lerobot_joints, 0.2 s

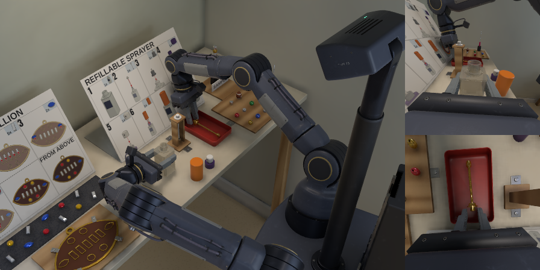R joints 9 58 -14 45 -8 87 -2, 578 -359 25, -26 6 -96, 19 98 1, 24. L joints 0 72 15 64 52 68 55, 546 -122 70, -22 -97 -14, -97 22 0, 49. Torso joints 496. Base. Camera -91 856 1214, 34 -66 -67, -89 -46 0
{"right_j1.pos": 8.6, "right_j2.pos": 58.3, "right_j3.pos": -13.9, "right_j4.pos": 45.1, "right_j5.pos": -8.1, "right_j6.pos": 87.3, "right_j7.pos": -2.4, "right_grip.pos": 21, "left_j1.pos": 0.2, "left_j2.pos": 72.3, "left_j3.pos": 15.4, "left_j4.pos": 64.5, "left_j5.pos": 51.8, "left_j6.pos": 67.8, "left_j7.pos": 55.1, "left_grip.pos": 45, "t1.pos": 495.9, "forward.pos": 0.0, "left.pos": 0.0, "turn_left.pos": 0.0}

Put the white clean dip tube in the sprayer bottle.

{"right_j1.pos": 8.5, "right_j2.pos": 58.1, "right_j3.pos": -13.9, "right_j4.pos": 45.1, "right_j5.pos": -8.1, "right_j6.pos": 87.5, "right_j7.pos": -2.5, "right_grip.pos": 21, "left_j1.pos": 0.2, "left_j2.pos": 72.3, "left_j3.pos": 15.3, "left_j4.pos": 64.5, "left_j5.pos": 51.8, "left_j6.pos": 67.7, "left_j7.pos": 55.1, "left_grip.pos": 36, "t1.pos": 495.9, "forward.pos": 0.2, "left.pos": 0.0, "turn_left.pos": 0.0}
